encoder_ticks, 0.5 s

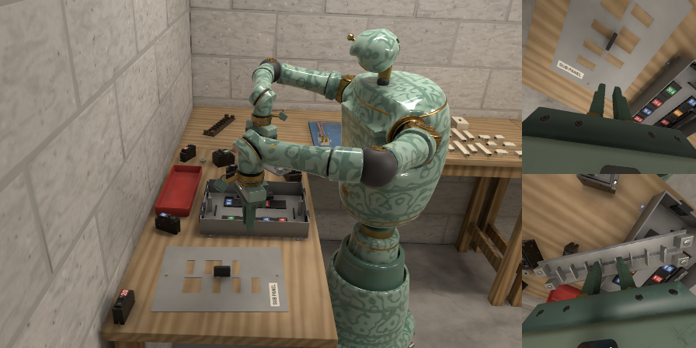R joints 108 32 -96 111 -116 105 15, 440 -109 998, 0 0 -100, -50 87 0, 27. L joints 112 46 -103 82 133 -107 77, 562 307 1013, 0 1 -100, 15 -99 -1, 15. Torso joints 301. Base. Camera 759 1235 1661, -21 -86 -47, -98 21 4
3272,2415,959,3307,725,3241,2218,27,3320,2570,876,2980,3558,836,2925,15,301,0,0,2048

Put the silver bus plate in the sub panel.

3277,2139,927,3035,781,3188,1794,0,3320,2570,876,2980,3559,836,2926,15,301,0,0,2048
